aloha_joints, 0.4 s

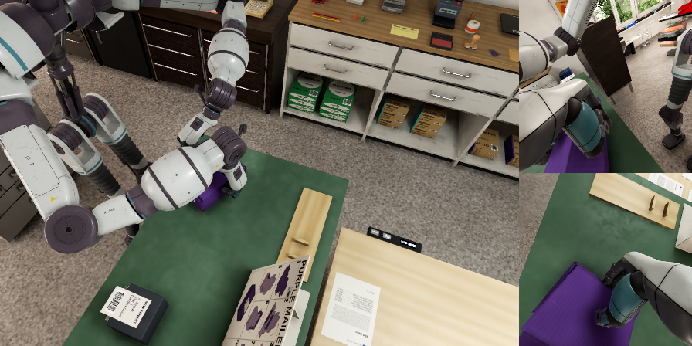R joints 63 33 -62 101 66 -101 75, 564 -58 928, -66 19 -73, 70 -21 -68, 61, tips 22 18 153, 30 100 155, 6 100 154. L joints 84 46 -99 119 105 -45 -43, 414 -3 941, -17 -8 -98, 23 97 -12, 0, tips 29 -54 100, 26 -59 153, 8 -54 93. Torso joints 548. Base. Camera 903 -651 1879, -19 56 -81, 94 35 3
[1.471, 0.799, -1.724, 2.070, 1.834, -0.792, -0.756, 0.00, 0.029, -0.054, 0.100, 0.026, -0.059, 0.153, 0.008, -0.054, 0.093, 1.101, 0.581, -1.080, 1.763, 1.144, -1.766, 1.301, 0.52, 0.022, 0.018, 0.153, 0.030, 0.100, 0.155, 0.006, 0.100, 0.154, 0.548, 0.000, 0.000, 0.000]

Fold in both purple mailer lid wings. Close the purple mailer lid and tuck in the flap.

[1.503, 0.776, -1.726, 2.085, 1.703, -0.780, -0.781, 0.00, 0.029, -0.055, 0.100, 0.025, -0.061, 0.154, 0.008, -0.055, 0.093, 1.099, 0.580, -1.080, 1.762, 1.150, -1.768, 1.300, 0.48, 0.022, 0.018, 0.153, 0.029, 0.095, 0.155, 0.006, 0.097, 0.154, 0.548, 0.000, 0.000, 0.000]
